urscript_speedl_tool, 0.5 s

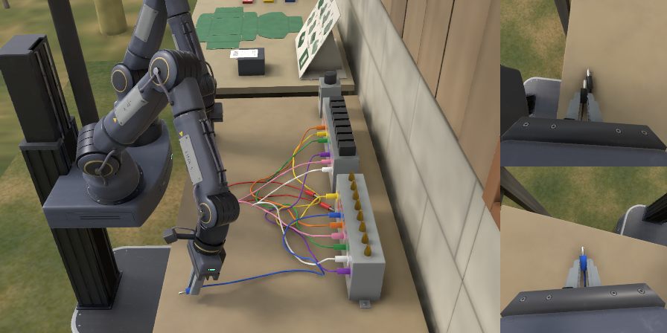R -169 902 778, -32 94 -11, -31 0 95, 12. L -181 902 1451, 0 94 34, 100 0 1, 12. Base. Camera 1741, -3 59 81, 100 4 0

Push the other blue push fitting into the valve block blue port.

speedl(in_tool([-0.078, 0.115, -0.175, 0.33, 0.00, -0.90]), a=5) # right
rq_move(255) # right
speedl(in_tool([0.124, 0.151, -0.100, -0.32, 0.02, 0.87]), a=5) # left
rq_move(254) # left
set_base([0.000, 0.000, 0.000])
